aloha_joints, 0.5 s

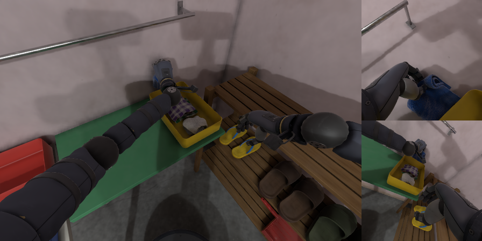R joints 44 76 -54 137 50 -53 46, 436 -210 973, 10 13 -99, 92 37 14, 33, tips 15 23 124, 21 71 125, 4 71 125, -12 72 122, -28 74 110. L joints 54 1 -55 51 -51 -53 87, 809 80 973, 77 27 -58, -58 -8 -81, 6, tips 15 -40 122, 21 -61 125, 4 -61 125, -13 -55 122, -27 -58 109. Torso joints 710. Base. Head 0 50. Camera 127 0 1417, 64 0 -77, 0 -100 0
[0.935, 0.021, -0.951, 0.888, -0.898, -0.932, 1.521, 0.06, 0.015, -0.040, 0.122, 0.021, -0.061, 0.125, 0.004, -0.061, 0.125, -0.013, -0.055, 0.122, -0.027, -0.058, 0.109, 0.767, 1.321, -0.949, 2.394, 0.866, -0.928, 0.797, 0.35, 0.015, 0.023, 0.124, 0.021, 0.071, 0.125, 0.004, 0.071, 0.125, -0.012, 0.072, 0.122, -0.028, 0.074, 0.110, 0.710, 0.000, 0.000, 0.000, 0.000, 0.871]

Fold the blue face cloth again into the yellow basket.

[0.915, -0.020, -0.950, 0.889, -0.830, -1.028, 1.497, 0.00, 0.017, -0.049, 0.119, 0.020, -0.054, 0.123, 0.004, -0.057, 0.123, -0.013, -0.056, 0.122, -0.027, -0.057, 0.109, 0.768, 1.321, -0.949, 2.394, 0.867, -0.929, 0.797, 0.35, 0.015, 0.023, 0.124, 0.021, 0.071, 0.125, 0.004, 0.071, 0.125, -0.012, 0.073, 0.122, -0.028, 0.074, 0.110, 0.710, 0.000, 0.000, 0.000, 0.000, 0.871]
